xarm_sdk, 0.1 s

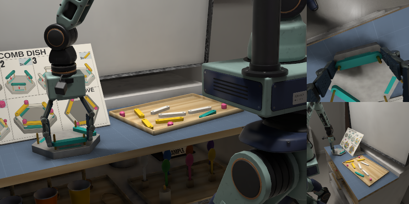R 352 429 52, 8 0 -100, 12 99 1, 97. Base. Camera -672 683 416, 86 -43 -26, -46 -89 -4
arm.set_servo_cartesian([352.0, 429.0, 52.1, 179.6, 4.6, 173.2])
arm.set_gripper_position(597)
base.move(0.0, 0.0, 0.0)

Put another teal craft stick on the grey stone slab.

arm.set_servo_cartesian([352.0, 429.0, 42.1, 179.4, 4.6, 173.2])
arm.set_gripper_position(536)
